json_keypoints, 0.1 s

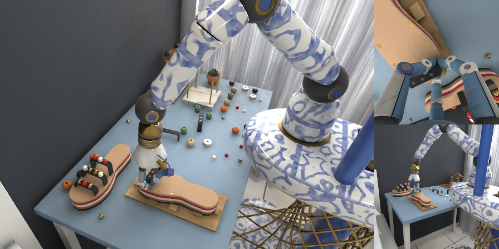R 422 337 850, 0 10 -99, 82 56 5, 3, tips 0 -8 146, 10 5 146, -8 4 146. Base. Camera 145 742 1490, 29 -70 -65, -90 -43 6
{"arm": {"points": [422.0, 324.6, 969.4, 412.0, 330.2, 849.4, 431.1, 343.2, 850.6], "thumb": [0.0, -8.5, 145.9], "index": [9.7, 5.4, 146.1], "middle": [-8.0, 4.4, 146.1]}, "base": [0.0, 0.0, 0.000]}

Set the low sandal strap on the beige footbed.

{"arm": {"points": [422.4, 322.0, 969.0, 413.7, 328.5, 849.1, 430.2, 339.7, 850.2], "thumb": [0.0, -7.5, 145.9], "index": [8.7, 4.4, 145.1], "middle": [-7.0, 4.4, 146.1]}, "base": [-0.1, -0.2, 0.000]}
